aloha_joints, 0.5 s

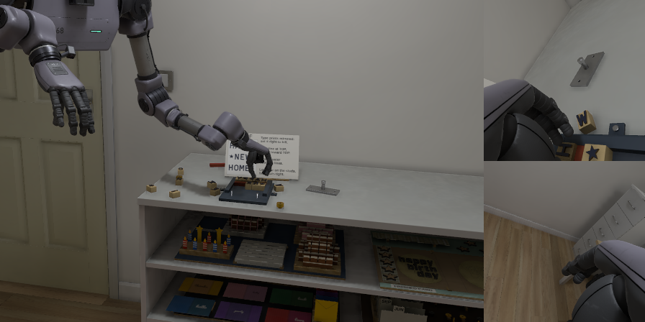R joints 12 36 131 -147 99 -157, 430 -247 345, 0 0 -100, 100 0 0, 96, tips 15 -12 123, 26 105 124, 5 106 125, -16 106 122, -40 102 103. L joints -10 19 88 -27 -67 81, 372 509 69, 2 14 -99, -38 -92 -13, 32, tips 15 -23 124, 23 -70 125, 5 -70 125, -11 -40 66, -27 -38 59. Torso joints 783. Base. Camera 1376 -813 558, -61 75 -26, 77 64 4
[-0.179, 0.330, 1.528, -0.468, -1.162, 1.417, 0.33, 0.015, -0.023, 0.124, 0.023, -0.070, 0.125, 0.005, -0.070, 0.125, -0.011, -0.040, 0.066, -0.027, -0.038, 0.059, 0.209, 0.632, 2.287, -2.568, 1.729, -2.737, 1.00, 0.015, -0.012, 0.123, 0.026, 0.105, 0.124, 0.005, 0.106, 0.125, -0.016, 0.106, 0.122, -0.040, 0.102, 0.103, 0.783, 0.000, 0.000, 0.000]

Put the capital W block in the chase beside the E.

[-0.301, 0.625, 1.554, 0.183, -0.633, 0.651, 0.33, 0.015, -0.024, 0.124, 0.023, -0.070, 0.125, 0.005, -0.070, 0.126, -0.012, -0.040, 0.066, -0.027, -0.038, 0.059, 0.209, 0.630, 2.287, -2.570, 1.729, -2.738, 1.00, 0.015, -0.012, 0.123, 0.026, 0.105, 0.124, 0.005, 0.106, 0.125, -0.016, 0.106, 0.122, -0.040, 0.102, 0.103, 0.783, 0.000, 0.000, 0.000]
